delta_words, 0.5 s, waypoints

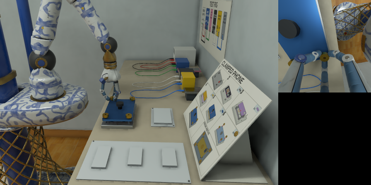R -133 448 1024, 1 100 1, -68 0 74, 21, tips 0 -18 148, 16 10 148, -16 9 147. Base. Camera 505, 0 38 92, 100 1 0

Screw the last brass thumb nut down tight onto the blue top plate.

R right 1 cw 30 close 18t500527484i469482477m529483479 B500500500
